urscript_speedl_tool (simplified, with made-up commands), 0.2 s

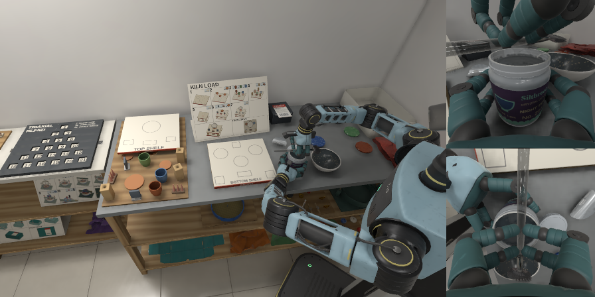R 359 816 778, 0 100 0, -10 0 99, 2, tips 19 -8 107, 19 10 107, -19 9 107, -19 -10 107. L 359 867 767, 58 9 81, 81 0 -58, 77, tips 19 45 131, 19 -48 131, -19 -48 131, -19 45 132. Base. Camera 918, 1 72 70, 100 -2 0

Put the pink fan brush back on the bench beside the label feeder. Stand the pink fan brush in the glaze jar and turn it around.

right: speedl(in_tool([0.001, 0.001, 0.024, 0.00, 0.00, 0.00]), a=5)
right: rq_move(255)
right: set_thumb([0.000, 0.000, 0.000])
right: set_index([0.000, 0.000, 0.000])
right: set_middle([0.000, 0.000, 0.000])
right: set_ring([0.000, 0.000, 0.000])
left: speedl(in_tool([0.000, 0.000, 0.000, 0.00, 0.00, 0.00]), a=5)
left: rq_move(114)
left: set_thumb([0.000, 0.000, 0.000])
left: set_index([0.000, 0.000, 0.000])
left: set_middle([0.000, 0.000, 0.000])
left: set_ring([0.000, 0.000, 0.000])
set_base([0.000, 0.000, 0.00])
